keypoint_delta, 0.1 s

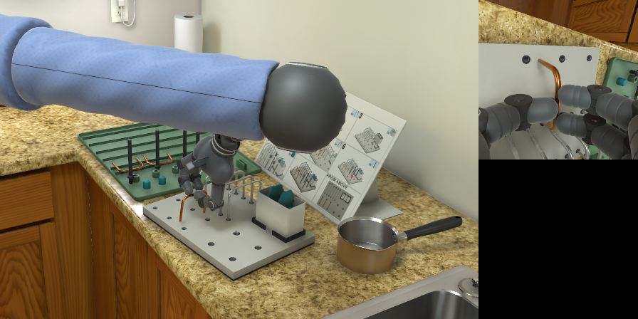R -72 735 1363, -35 85 39, -55 -52 65, 0, tips 0 -12 159, 15 9 160, -15 9 160. Base. Camera 839, 2 43 90, 100 -4 0

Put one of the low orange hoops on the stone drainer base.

R500500500502501498502501499t500502498i500499499m500499499 B500500500
